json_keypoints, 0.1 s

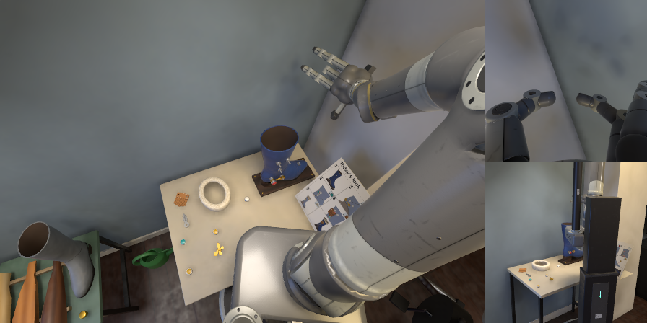R 652 -110 519, 88 0 -47, 20 90 39, 35, tips 0 -30 158, 30 125 157, 0 28 160, -30 124 157. Base. Head 5 59. Camera 8 163 1004, 51 4 -86, 9 -100 0
{"arm": {"points": [546.3, -110.2, 575.3, 646.7, -134.1, 508.2, 657.8, -85.2, 529.5], "thumb": [0.0, -30.1, 158.2], "index": [30.3, 124.5, 157.2], "middle": [0.0, 27.7, 160.0], "ring": [-30.3, 124.3, 157.0]}, "base": [0.0, 0.0, 0.000], "head": [0.087, 1.028]}

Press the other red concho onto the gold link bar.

{"arm": {"points": [560.0, -107.8, 562.9, 651.7, -131.5, 484.3, 662.8, -80.5, 501.0], "thumb": [0.0, -30.2, 158.3], "index": [30.3, 124.5, 157.3], "middle": [0.0, 28.0, 160.0]}, "base": [0.1, 0.0, 0.000]}
